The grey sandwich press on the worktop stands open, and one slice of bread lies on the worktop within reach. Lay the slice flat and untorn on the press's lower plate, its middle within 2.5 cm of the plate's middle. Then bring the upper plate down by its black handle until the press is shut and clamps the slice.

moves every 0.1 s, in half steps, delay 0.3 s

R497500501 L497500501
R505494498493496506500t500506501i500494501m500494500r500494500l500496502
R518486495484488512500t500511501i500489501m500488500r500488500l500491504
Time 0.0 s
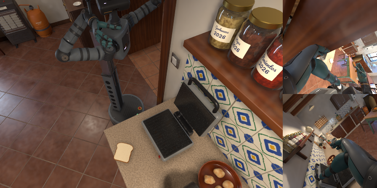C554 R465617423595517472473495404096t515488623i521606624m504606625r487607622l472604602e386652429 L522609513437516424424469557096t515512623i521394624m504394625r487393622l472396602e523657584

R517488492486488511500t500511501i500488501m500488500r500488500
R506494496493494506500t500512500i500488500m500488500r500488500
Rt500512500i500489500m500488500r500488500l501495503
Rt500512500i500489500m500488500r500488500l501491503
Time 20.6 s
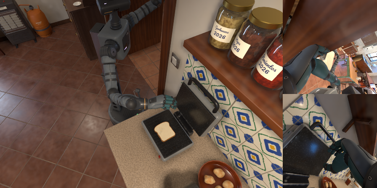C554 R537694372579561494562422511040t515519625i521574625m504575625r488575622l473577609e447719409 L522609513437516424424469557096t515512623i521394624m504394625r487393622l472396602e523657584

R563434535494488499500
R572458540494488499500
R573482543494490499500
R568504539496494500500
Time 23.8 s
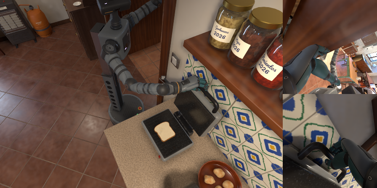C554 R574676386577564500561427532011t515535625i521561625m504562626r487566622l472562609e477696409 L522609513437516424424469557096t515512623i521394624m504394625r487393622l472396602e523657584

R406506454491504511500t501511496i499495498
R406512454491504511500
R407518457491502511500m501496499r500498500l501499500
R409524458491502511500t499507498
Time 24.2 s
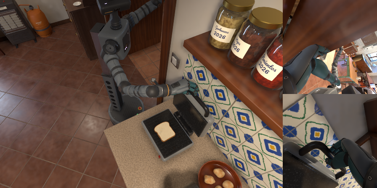C554 R555676376572569494566434535004t516539623i521557624m503560625r488566621l472557609e464696402 L522609513436516425424469557096t515512623i521394624m504394625r487393622l472396602e523657584

R410530460490502513500
R412538461490502513500t497507497m500498499r500497499l501501500
R414544462491502511500
R418550464491502511500t497508497
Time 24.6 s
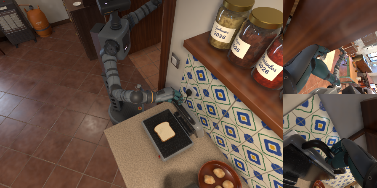C554 R535682366566574487572442538002t517540623i520555623m504558625r487565622l472555609e450698398 L522609513437516424424469557096t515512623i521394624m504394625r487393622l472396602e523657584

R422556468490504513500r500498500
R426562470488504512500
R431570472488502512500
R437576474490502513500
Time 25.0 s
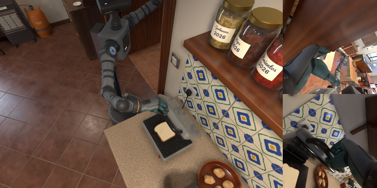C554 R520692357560578482577450540003t517539623i520555623m504559625r487564621l473556609e441700398 L522609513437516425424469557096t515512623i521394624m504394625r487393622l472396602e522657584

R444580478490502513500
R450586480490502513500t497509497m500495498r501497499
R457588483488502512500
R464586486488504512500
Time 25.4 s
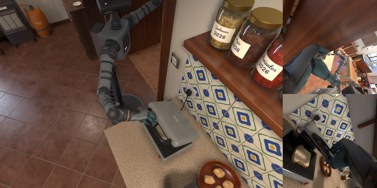C554 R505709350553580474581460543005t517538624i520556624m504561626r487565622l473556609e434706401 L522609513437516425424469557096t515512623i521394624m504394625r487393622l472396602e522657584

R474576491491504511500i500497499r500498499
R481564494494502508500
R486550496495502507500
R489540500495502507500t496509497m500492497r501499500
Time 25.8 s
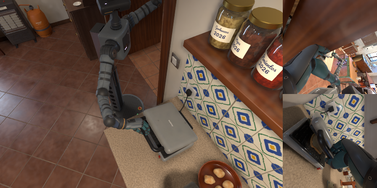C554 R496732345545582466585472545007t517538624i520557624m504563626r488565621l473556609e430714406 L522609513437516424424469557096t515512623i521394624m504394625r487393622l472396602e522657584

R491530500496502505500
R494522499498502504500
R494518499498500504500
R496516500498500504500
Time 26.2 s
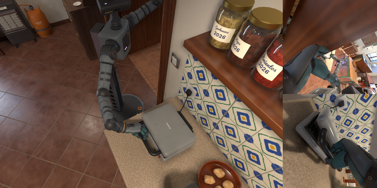C554 R494743344542583462586477545007t516538624i521557624m504563626r488565621l473556609e430716408 L522609513437516424424469557096t515512623i521394624m504394625r487393622l472396602e523657584

R496510500t497506498i500496499r500497499
R496506500t498505498i500496499m501491497l500499500
Rt499504498
hold
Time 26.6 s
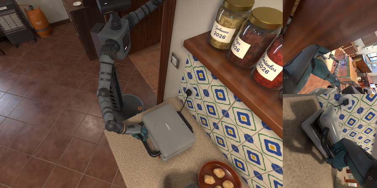C554 R493746344541583461586479546004t515541623i521556624m503563626r488567622l473556609e430717408 L522609513437516424424469557096t515512623i521394624m504394625r487393622l472396602e523657584

R497506501t500503499i500497499m500494498r500497499
R496502500t500501500i500499500m500498499r500499500
R496496500t500499500i500501500m500501500r500501500l500501500
R495494502t500498500i500502500m500502500r500501500l500502500
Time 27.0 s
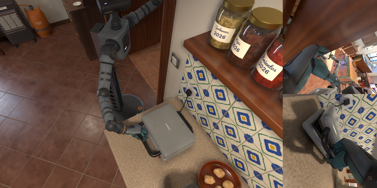C554 R493747344540583461586479546002t514541623i521556624m504561626r487568621l473555609e430717408 L522609513437516424424469557096t515512623i521394624m504394625r487393622l472396602e523657584

R495492502500502500500t500498500i500502500m500502500r500502500l500503500
R496490505t500497500i500502499m500502499r500502500l500504500
R497488507t500492501i500505500m500504499r500504500l500507500
R497486507t500485501i500513500m500509498r501507500l498514500
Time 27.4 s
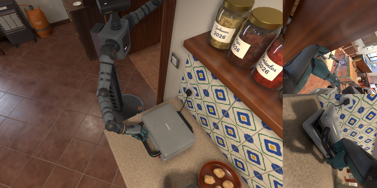C554 R493747344540583461587480546006t514540623i521559624m504564627r487571622l473557609e430717408 L522609513437516424424469557096t515512623i521394624m504394625r487393622l472396602e523657584

R494482508t501482501i500519500m500510497r500512499l500513501
R489476515i500518500m500510497r500508500l500511500
R487468520i500507501m500503500r500502500l501508500
R482456525500508500500t500497500i500497501m500499501r500497500
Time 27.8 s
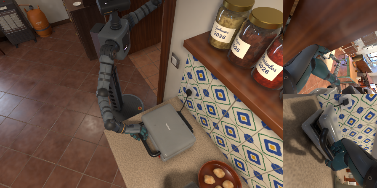C554 R492744344540583460587480545026t514530624i521569625m504572626r488577622l471568609e429717408 L522609513437517425424469557096t515512623i521394624m504394625r487393622l472396602e523657584

R478446530500516500500m500497501r500496500
R477442533500522500500r500496500
R479440532500530500500m500499500r500496500e466510522
R480444531502532501500
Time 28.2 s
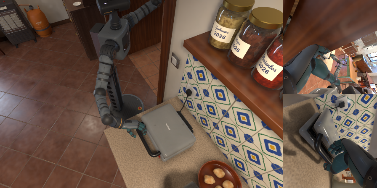C554 R488736348538583459589480541043t515519624i521578625m504577625r488580622l472578610e425718410 L522609513437516424424469557096t515512623i521394624m504394625r487393622l472396602e523657584

R483452528503528499500
R488464521500520500500
R492476514500514500500
R495488507
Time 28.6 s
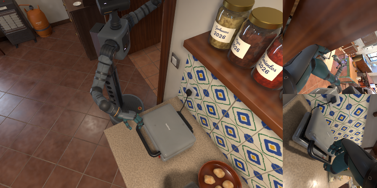C554 R484724354528583452596480521042t515519624i521576625m504576625r488576622l472578610e417721415 L522609513437516424424469557096t515512623i521394624m504394625r487393622l472396602e523657584

hold
R498498504
R498498504
hold
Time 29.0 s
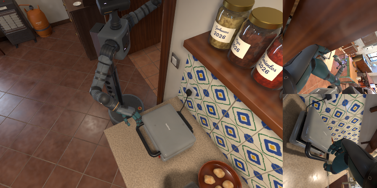C554 R482719356524583450597480512042t515519624i521576625m504576625r488576622l472578610e416721417 L522609513437516424424469557096t515512623i521394624m504394625r487393622l472396602e523657584

hold
hold
hold
hold
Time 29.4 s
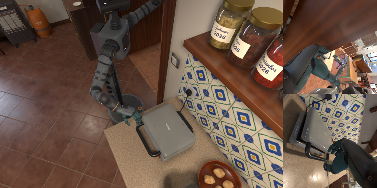C554 R482719356524583450597480513042t515519624i521576625m504576625r488576622l472578610e416721417 L522609513437516424424469557096t515512623i521394624m504394625r487393622l472396602e523657584

hold
hold
hold
hold
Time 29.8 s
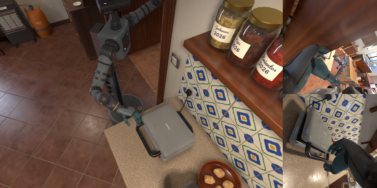C554 R482719356524583450597480513042t515519624i521576625m504576625r488576622l472578610e416721417 L522609513437516424424469557096t515512623i521394624m504394625r487393622l472396602e523657584

done
